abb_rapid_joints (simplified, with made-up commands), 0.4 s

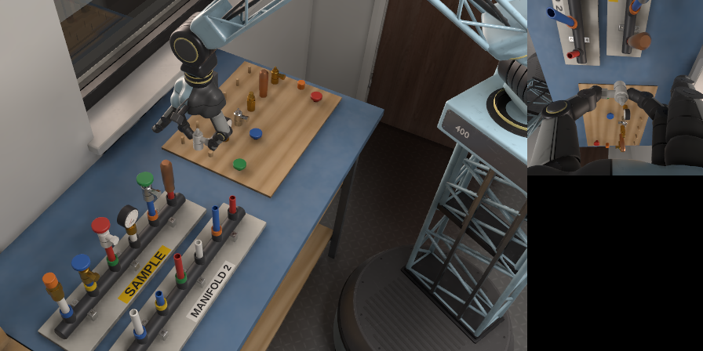R joints 18 45 -31 100 30 42 1, 590 -453 238, 2 -4 -100, 42 -91 4, 39, tips 0 -33 175, 30 105 172, 0 29 177, -30 95 176. Torso joints 710. Base. Camera 1024 362 1154, -40 -52 -75, -81 59 2
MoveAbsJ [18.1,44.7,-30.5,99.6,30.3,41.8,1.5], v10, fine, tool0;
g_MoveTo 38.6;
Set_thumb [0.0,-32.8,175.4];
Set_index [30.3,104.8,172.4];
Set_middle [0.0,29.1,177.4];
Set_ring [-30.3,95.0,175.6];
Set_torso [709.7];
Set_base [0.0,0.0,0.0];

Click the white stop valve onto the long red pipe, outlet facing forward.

MoveAbsJ [9.4,43.8,-31.9,97.3,28.3,45.6,10.9], v300, fine, tool0;
g_MoveTo 23.9;
Set_thumb [0.0,-3.4,164.7];
Set_index [30.3,108.9,169.6];
Set_middle [0.0,-15.2,156.7];
Set_ring [-30.3,95.1,175.6];
